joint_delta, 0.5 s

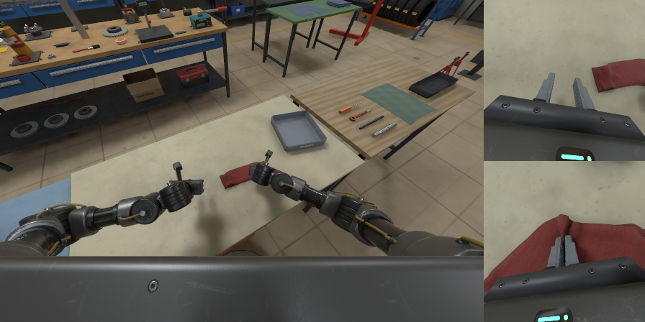R joints 32 17 -66 90 -1 -78 76, 559 -98 859, 59 -10 -80, -17 -99 0, 6. L joints 30 42 -77 126 14 -83 68, 453 201 937, 64 1 -77, 2 -100 0, 36. Torso joints 879. Base. Head 0 55. Camera 121 0 1564, 57 0 -82, 0 -100 0

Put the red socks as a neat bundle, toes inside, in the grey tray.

R508515501543502473495499 L501500500500500499500500 B500500500
